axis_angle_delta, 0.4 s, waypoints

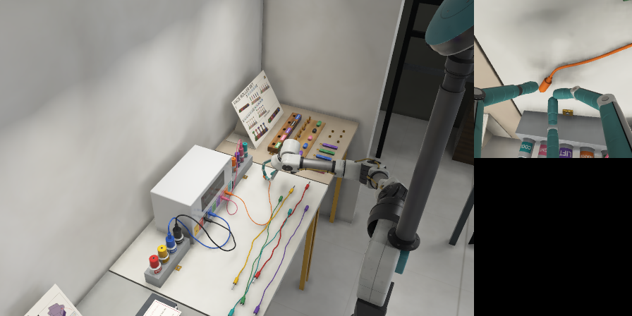R 665 -589 897, 47 -20 -86, 52 85 9, 17, tips 0 -31 199, 6 3 199, -6 3 200. Base. Camera -10 978 2341, 37 -69 -62, -88 -47 0

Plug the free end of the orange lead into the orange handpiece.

position: 1.0 -0.5 -1.6; gripper: 1.6; index: -0.1 0.0 0.0; middle: 0.1 0.0 0.0
base: 0.0 0.0 0.0
